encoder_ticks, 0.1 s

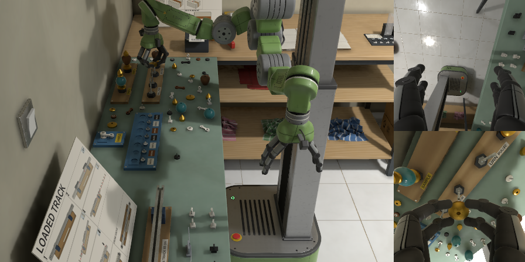R joints 6 -9 56 65 122 145 -102, 496 -243 119, 0 0 -100, -79 -62 0, 19, tips 19 -19 130, 18 17 130, -18 15 130, -18 -18 131. L joints 94 -31 93 54 111 159 -160, 54 565 210, 0 0 -100, 100 7 0, 126, tips 18 74 147, 18 -74 147, -18 -74 147, -18 74 147. Torso joints 741. Base. Camera 305 1602 1016, 0 -83 -56, -100 0 -1
2119,1946,2682,2786,3434,3702,883,19,19,-19,130,18,17,130,-18,15,130,-18,-18,131,3121,1696,3108,2667,3309,3854,230,126,18,74,147,18,-74,147,-18,-74,147,-18,74,147,741,0,0,2048

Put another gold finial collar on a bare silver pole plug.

2133,1973,2649,2777,3457,3672,892,5,19,-16,128,18,9,127,-18,9,127,-18,-8,127,3121,1696,3108,2667,3309,3854,230,126,18,74,147,18,-74,147,-18,-74,147,-18,74,147,741,0,0,2048
